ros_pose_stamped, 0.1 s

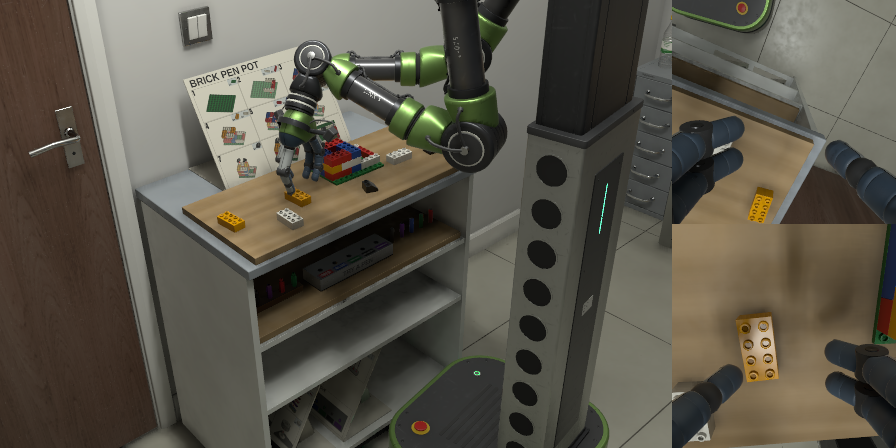R 498 166 99, -1 -5 -100, -10 -99 5, 53, tips 0 -36 145, 12 35 147, -12 35 146. L 311 354 205, 0 0 -100, -17 99 0, 53, tips 0 36 145, 12 -34 146, -12 -34 146. Base. Camera -683 1331 930, 58 -63 -51, -75 -66 -3
right_pose: {position: {x: 0.4980, y: 0.1657, z: 0.0991}, orientation: {x: 0.998, y: -0.052, z: -0.002, w: 0.024}}
right_gripper: {position: 0.0533}
right_thumb: {thumb_x: 0.0000, thumb_y: -0.0358, thumb_z: 0.1449}
right_index: {index_x: 0.0115, index_y: 0.0347, index_z: 0.1468}
right_middle: {middle_x: -0.0115, middle_y: 0.0346, middle_z: 0.1463}
left_pose: {position: {x: 0.3106, y: 0.3542, z: 0.2045}, orientation: {x: -0.083, y: 0.997, z: 0.000, w: 0.001}}
left_gripper: {position: 0.0529}
left_thumb: {thumb_x: 0.0000, thumb_y: 0.0360, thumb_z: 0.1453}
left_index: {index_x: 0.0115, index_y: -0.0339, index_z: 0.1462}
left_middle: {middle_x: -0.0115, middle_y: -0.0342, middle_z: 0.1464}
base: {forward: 0.0000, left: 0.0000, turn_left: 0.000}

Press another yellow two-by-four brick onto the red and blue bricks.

right_pose: {position: {x: 0.4954, y: 0.1889, z: 0.0962}, orientation: {x: 0.999, y: -0.046, z: -0.003, w: 0.018}}
right_gripper: {position: 0.0538}
right_thumb: {thumb_x: 0.0000, thumb_y: -0.0361, thumb_z: 0.1450}
right_index: {index_x: 0.0115, index_y: 0.0354, index_z: 0.1469}
right_middle: {middle_x: -0.0115, middle_y: 0.0349, middle_z: 0.1463}
left_pose: {position: {x: 0.3107, y: 0.3542, z: 0.2043}, orientation: {x: -0.083, y: 0.997, z: 0.000, w: 0.001}}
left_gripper: {position: 0.0534}
left_thumb: {thumb_x: 0.0000, thumb_y: 0.0362, thumb_z: 0.1453}
left_index: {index_x: 0.0115, index_y: -0.0338, index_z: 0.1461}
left_middle: {middle_x: -0.0115, middle_y: -0.0344, middle_z: 0.1463}
